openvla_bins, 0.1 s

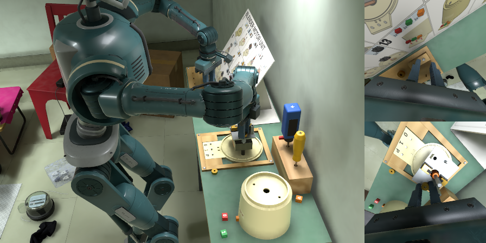R 196 33 1248, 7 77 63, 57 -55 61, 19. L 108 -152 1573, 7 77 63, -66 51 -55, 25. Base. Camera 1734, -7 -77 -63

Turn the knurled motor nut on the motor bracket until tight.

128 128 128 127 113 116 25 128 128 128 128 128 128 57 128 128 128
